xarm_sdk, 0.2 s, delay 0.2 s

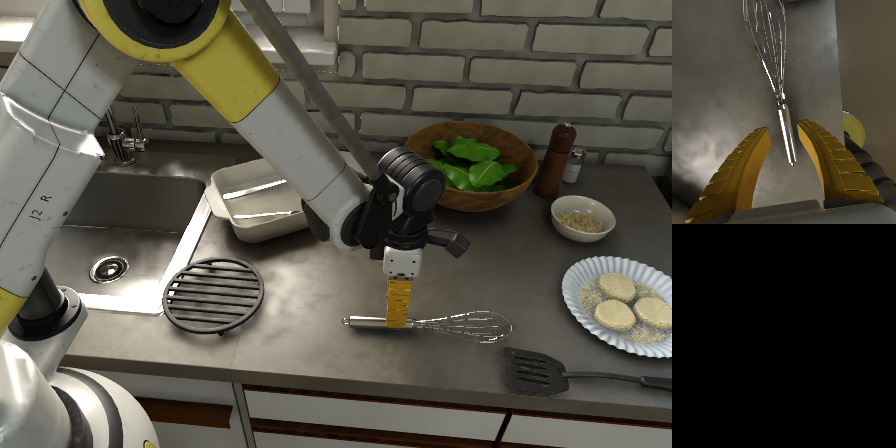R 453 346 962, 1 1 -100, 0 -100 -1, 40. Camera 411 -208 1620, -8 75 -65, 99 10 0
arm.set_servo_cartesian([452.8, 346.0, 961.5, -179.7, -0.3, 0.2])
arm.set_gripper_position(309)

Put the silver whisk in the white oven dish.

arm.set_servo_cartesian([448.8, 343.7, 921.8, -179.8, -0.1, -0.2])
arm.set_gripper_position(305)
